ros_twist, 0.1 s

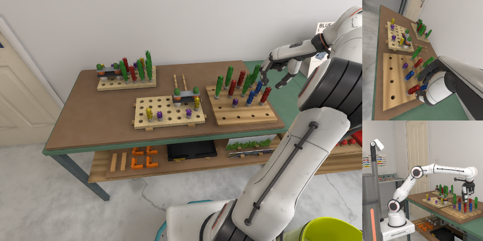R 585 -312 171, 0 0 -100, 64 77 0, 30, tips 21 41 177, 34 92 178, 9 92 177, -14 57 94, -30 56 84. Base. Camera 19 147 629, 65 -6 -76, -10 -100 0

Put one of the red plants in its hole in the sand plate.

twist: {linear: {x: 0.004, y: -0.004, z: -0.049}, angular: {x: 0.00, y: 0.00, z: 0.00}}
gripper: {position: 0.031}
thumb: {thumb_x: 0.000, thumb_y: 0.000, thumb_z: 0.000}
index: {index_x: 0.000, index_y: 0.000, index_z: 0.000}
middle: {middle_x: 0.000, middle_y: 0.000, middle_z: 0.000}
ring: {ring_x: 0.000, ring_y: 0.000, ring_z: 0.000}
little: {little_x: 0.000, little_y: 0.000, little_z: 0.000}
cmd_vel: {linear: {x: 0.000, y: 0.000}, angular: {z: 0.00}}
